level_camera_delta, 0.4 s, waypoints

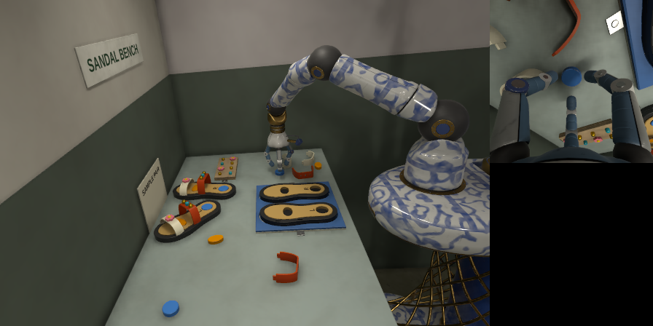R 89 596 1169, 0 100 1, -89 1 -46, 48, tips 0 -33 147, 28 16 147, -28 16 146. Base. Camera 638, -4 44 90, 100 9 0

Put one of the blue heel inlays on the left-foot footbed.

R499522501500500501493t500503499i495498498m503498499 B500500500
